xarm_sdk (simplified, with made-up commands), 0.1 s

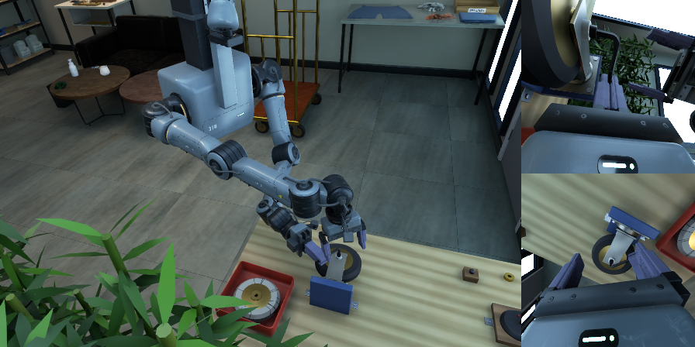R 731 -95 207, 15 9 -98, -43 -89 -14, 94. L 673 -121 139, 99 -12 0, 0 -1 100, 5. Base. Camera 1129 -689 1014, -62 50 -60, 66 75 -7
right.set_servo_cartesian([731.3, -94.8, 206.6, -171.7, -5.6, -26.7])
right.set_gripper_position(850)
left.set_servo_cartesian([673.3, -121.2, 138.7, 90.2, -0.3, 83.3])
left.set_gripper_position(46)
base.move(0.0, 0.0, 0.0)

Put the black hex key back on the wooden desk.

right.set_servo_cartesian([731.1, -95.0, 206.5, -171.7, -5.6, -26.7])
left.set_servo_cartesian([663.3, -119.4, 138.6, 90.1, -0.1, 75.6])
left.set_gripper_position(2)
base.move(0.1, 0.0, 0.0)
